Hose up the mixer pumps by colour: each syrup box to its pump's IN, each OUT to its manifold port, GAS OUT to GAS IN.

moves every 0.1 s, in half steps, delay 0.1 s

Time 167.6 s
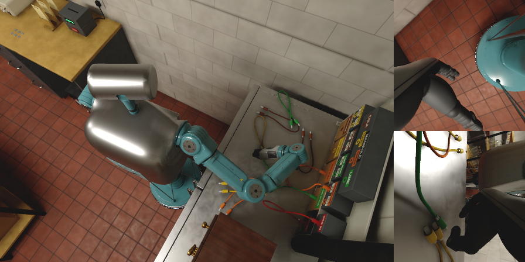C567 R566793344488583555402500479012t518528606i517566607m506543574e539743286 L385906395471566430486425435096t515512623i521394624m504394625e377788394

R512534461497516500500
R507538470498516499500e487506488
R505536484498510499500e492506494
R501530496
R497522500
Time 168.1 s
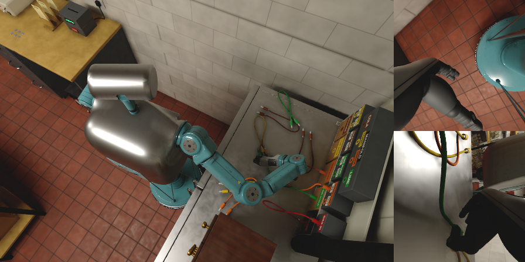C567 R568802336495584554400500491012t518528606i517566607m506543574e535746284 L385906395471566430487425435096t515512623i521394624m504394625e376789393

R496514499
R487508498
R480502497500502500500
R472500494
R466500492
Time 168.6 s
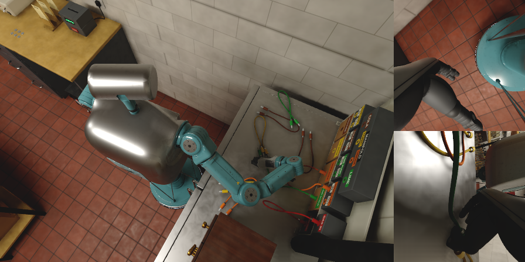C567 R565805336496584554400500492012t518528606i517566607m506543574e532747282 L385906395471566430486425435096t515512623i521394624m504394625e376789393

R465500493
R466500495500502500500
R474500495
R482500497
R491500498
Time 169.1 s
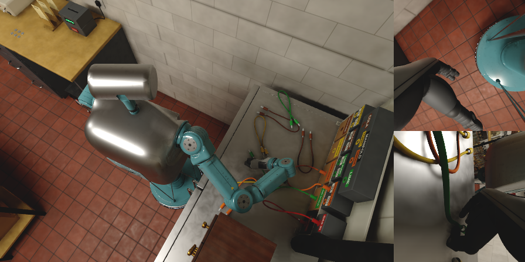C567 R557805334496584554400500493012t518528606i517566607m506543574e525749277 L385906395471566430486425435096t515512623i521394624m504394625e376789394

hold
hold
hold
hold
hold
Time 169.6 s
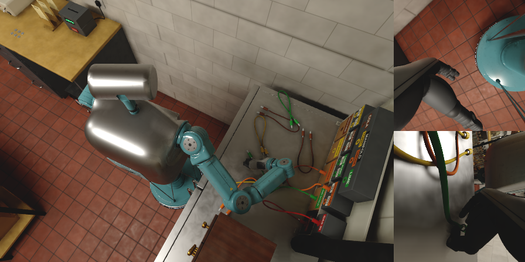C567 R556805334496584554400500493012t518528606i517566607m506543574e525749277 L385906395471566430486425435096t515512623i521394624m504394625e376789394

R497494510497486500500
R493488520496472499500
R492484524494466498500e541476521
R492486524494466498500
R492486524494464498500
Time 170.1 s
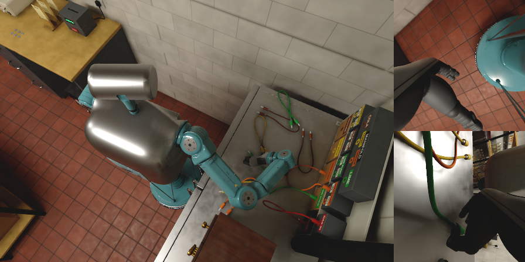C567 R554802338485586549404500471012t518528606i517566607m506543574e533745281 L385906395471566430486425435096t515512623i521394624m504394625e376789393

R493488522494468498500
R498504513496480499500
R499520504
R498522499
R498518499
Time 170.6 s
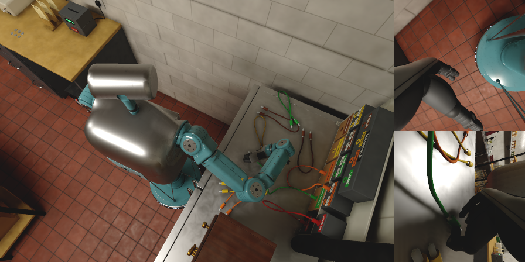C567 R553804341479588543410500456012t517528606i517566607m506543574e538743286 L385906395471566430486425435096t515512623i521394624m504394625e376789393

R500512500
hold
R500504500
hold
Ri500500501
Rt500500501
Rt500502501i500498501
Rt500505501i500496501
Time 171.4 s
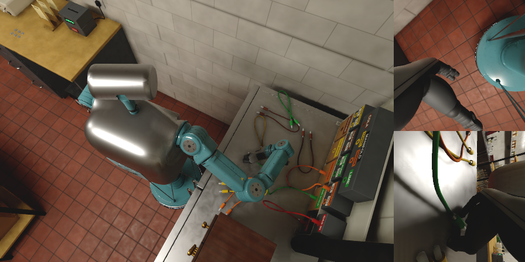C567 R553805341479588543410500456012t517528606i517566607m506543574e538743286 L385906395471566430486425435096t515512623i521394624m504394625e376789393

hold
Ri501495500
Rt501502500i501495501
hold
Rt501499499i500499500
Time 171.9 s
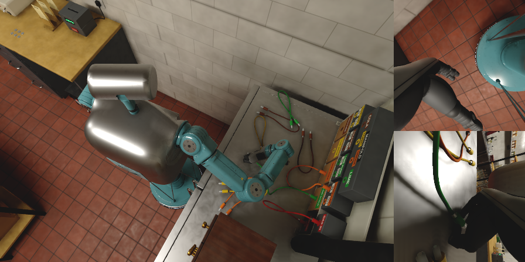C567 R553805341479588543410500456005t517532607i518561608m506543574e538743286 L385906395471566430486425435096t515512623i521394624m504394625e376789393

Rt501505497i501494497m500500497
Rt501510494i502490494
Rt501512494i502489494m500500497
R502502501t501512494i502488494m500500497
R502496501t501511496i502488495m500500497
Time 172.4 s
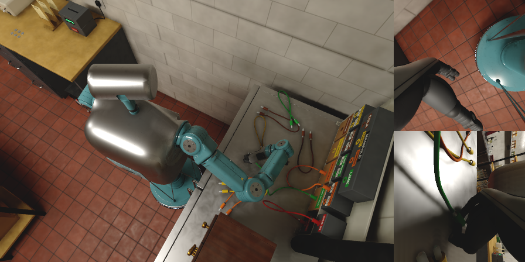C567 R553806341479588543410500456002t518535604i519560606m506543571e538743286 L385906395471566430486425435096t515512623i521394624m504394625e376789393

R502486501m500500497
R500472500t500507497i501491496m500500497
R498462499t500503499i500495498m500500497
R498456499m500500497
R500458500m500500497e500486493
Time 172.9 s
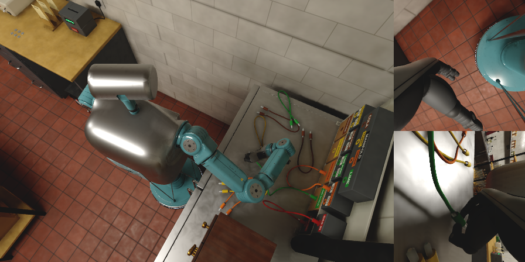C567 R553799341479588544410500456003t518534606i518559607m506543566e538742284 L385906395471566430486425435096t515512623i521394624m504394625e376789393

R500472500
Rm500501498
hold
hold
R509480504500512500500t501505497i501494497m500501499
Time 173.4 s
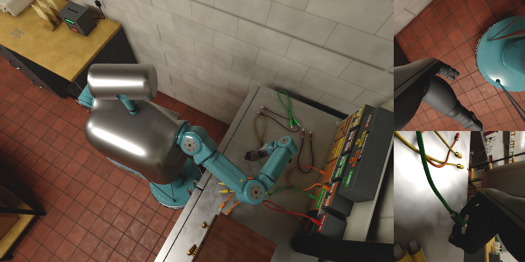C567 R553794341479588543410500456004t518533606i518559607m506544563e538741284 L385906395471566430486425435096t515512623i521394624m504394625e377788394

R518460509502524501500t500507497i501493497
R525452514502530501500
R532454517502534501500
R537454521503538500500
R541454521503538500500
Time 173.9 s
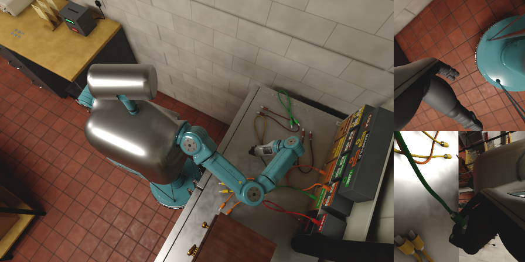C567 R561783345492587549401500483004t517534606i518559607m506545562e537741283 L385906395471566430486425435096t515512623i521394624m504394625e377788394

R546452522500536500500
R547452523500536500500e514484508
R550454523503538500500e512486507
R551456521503538500500e512486507
R553456520503536500500
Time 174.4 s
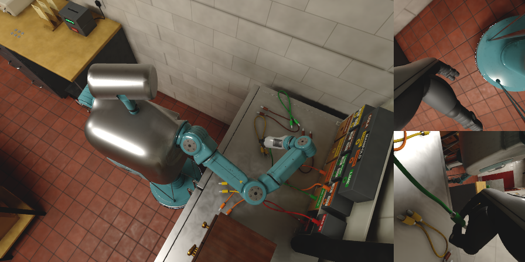C567 R574770351509586550402500517004t517533606i518559607m506545562e540738285 L385906395471566430486425435096t515512623i521394624m504394625e377788394

R551458519501536498500
R552460517501538498500
R552464514501538498500
R551466509501538498500
R551468506501536498500
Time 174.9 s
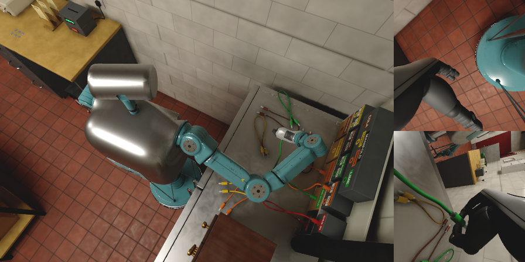C567 R589760355526586545413500550004t517533606i518559607m506545562e543735288 L385906395471566430486425435096t515512623i521394624m504394625e376788394

R548472503503536500500
R547476501501538498500
R546478495501538498500e500494497
R546480492501536498500e498494496
R544484488501536498500e496496495
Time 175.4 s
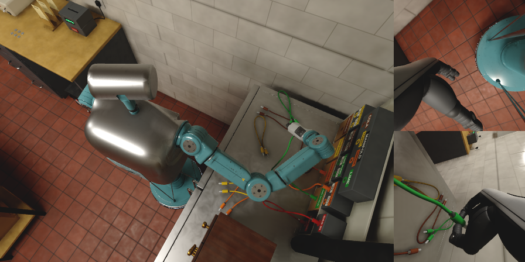C567 R602753354540585535435500576004t517533606i518559607m506545562e544733288 L385906395471566430486425435096t515512623i521394624m504394625e377788394

R541488486501538498500e495502494
R539492482501538498500e494500491
R538496479500538497500e493504492
R537500475500536497500t502506497e492506491 Le498500499
R536502472501536498500
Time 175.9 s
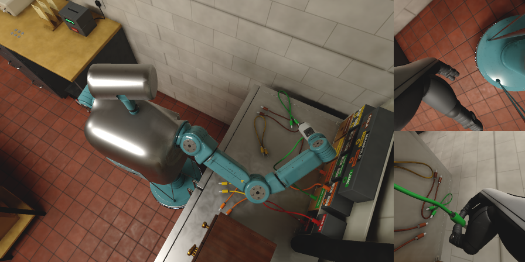C567 R614751348551584519464500593004t517533606i518559607m506545562e542734286 L385906395471566430486425435096t515512623i521394624m504394625e377788394

R534506468501538498500i501493496
R533508467500538497500
R531512466498536499500
R531514466498536499500
R531518463501538498500
